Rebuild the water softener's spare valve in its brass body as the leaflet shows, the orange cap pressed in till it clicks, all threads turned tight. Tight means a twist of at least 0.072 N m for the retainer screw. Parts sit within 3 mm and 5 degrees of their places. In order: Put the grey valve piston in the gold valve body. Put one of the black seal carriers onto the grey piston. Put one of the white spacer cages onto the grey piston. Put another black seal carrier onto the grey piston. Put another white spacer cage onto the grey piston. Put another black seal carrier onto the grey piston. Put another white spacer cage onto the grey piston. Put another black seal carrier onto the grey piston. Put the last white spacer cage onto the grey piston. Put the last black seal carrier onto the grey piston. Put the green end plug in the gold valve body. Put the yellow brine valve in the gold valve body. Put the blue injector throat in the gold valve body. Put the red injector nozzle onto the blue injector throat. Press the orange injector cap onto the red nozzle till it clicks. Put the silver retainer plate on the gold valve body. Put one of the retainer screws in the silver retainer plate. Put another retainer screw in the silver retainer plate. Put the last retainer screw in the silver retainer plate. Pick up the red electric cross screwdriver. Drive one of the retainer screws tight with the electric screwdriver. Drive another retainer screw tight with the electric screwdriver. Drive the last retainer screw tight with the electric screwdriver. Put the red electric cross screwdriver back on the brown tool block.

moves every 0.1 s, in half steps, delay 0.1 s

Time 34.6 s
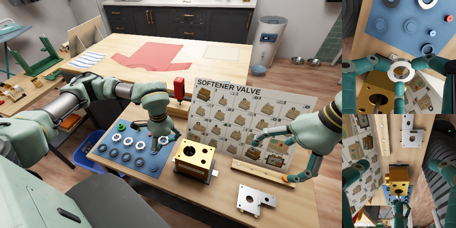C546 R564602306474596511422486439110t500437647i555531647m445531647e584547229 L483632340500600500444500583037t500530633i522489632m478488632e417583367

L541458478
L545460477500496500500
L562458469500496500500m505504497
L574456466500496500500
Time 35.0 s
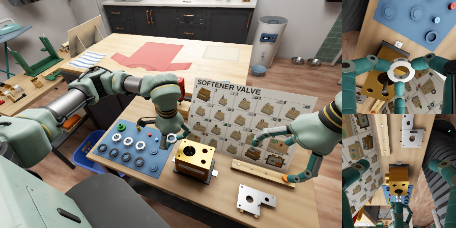C546 R564602306474596511422486439110t500437647i555531647m445531647e584547229 L492625336500600500442500581037t500530633i522489632m478488632e428578366

L570462468
L556472473500498500500
L539490478500498500500
L531506484
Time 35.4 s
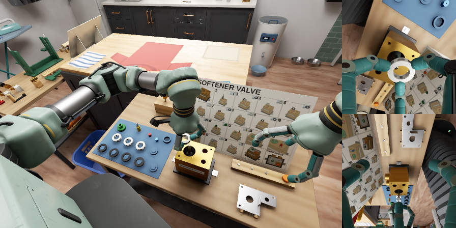C546 R565602306474596511422486439110t500437647i555531647m445531647e584547229 L503619331499600500440500580037t500530634i522489632m477489632e442574364

L519528489500498498500i496502499m505503498
L510546495t500498499i498501500m504502499
L502556498
L500558500i497501499
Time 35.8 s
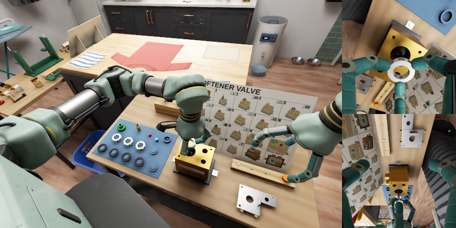C546 R564602306474596511422486439110t500437647i555531647m445531647e584547229 L507624329500600500439500580038t500530634i522489633m477488632e446577362

L498554500t500497499i496502498m504503498
L496548500i495502497m505504497
L496530498t500496498i494503497m506504497
L496514498
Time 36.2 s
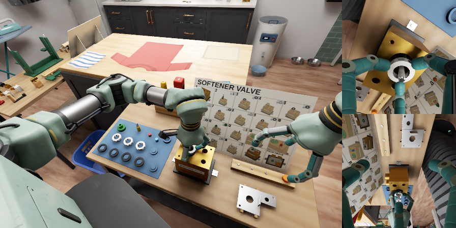C546 R564602306474596511422486439110t500437647i555531647m445531647e584547229 L507634329500600500439500580037t500530634i522489632m477489632e445583361

Li495502498
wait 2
L496498500
L494500500
hold
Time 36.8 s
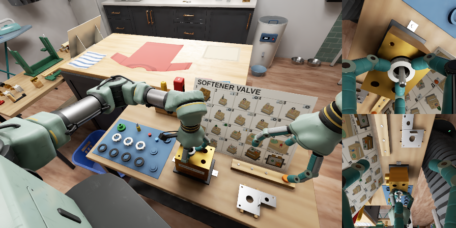C546 R564602306474596511422486439110t500437647i555531647m445531647e584547229 L507635329500600500439500580037t500530633i522489632m477489632e444585360

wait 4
L496496498t500498499i498501499m503502498
Lt500501500i499500500m501500500
Lt500501501i501499500m499499500
L498498500t500503504i502499500m498499500
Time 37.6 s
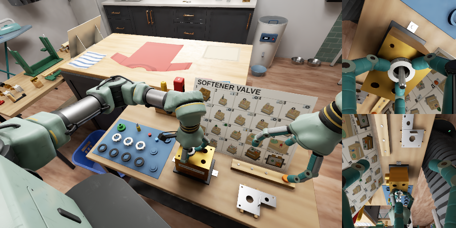C546 R564602306474596511422486439110t500437647i555531647m445531647e584547229 L506635329500600500439500580039t500531633i522489632m477488633e444585360

L498498500t500504506i504498500m497498500
L498494500t500504505i503498500
L498478500t500504503m498499500
L496460500t500507504
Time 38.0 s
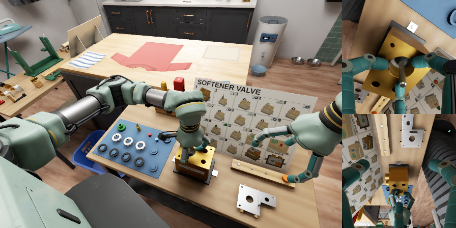C546 R564602305474596511422486439110t500437647i555531647m445531647e584547229 L506634329500600500439500580044t500532637i525487632m474487633e444584360

L492434502t500503500i502499500m498499500
L486422501t500498497i504497502m497497502
L476434501t500496495
L464456500
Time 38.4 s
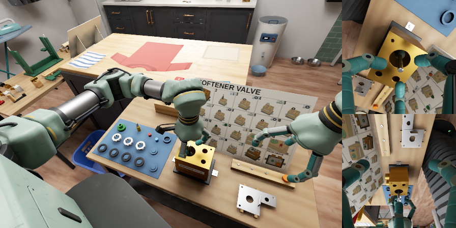C546 R564602306474596511422486439110t500437647i555531647m445531647e584547229 L505624330500600500439500580050t500535637i528485633m472485634e444579362

L454478501
L444492503t500501500i500499501
L436500504t500501500
L432506504
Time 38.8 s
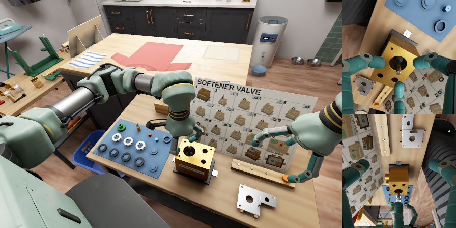C546 R564602306474596511422486439110t500437647i555531647m445531647e584547229 L498621330500600500439500579051t500534635i530483635m471484635e440575364

L438510504
L444518503
L440534503
L430550504
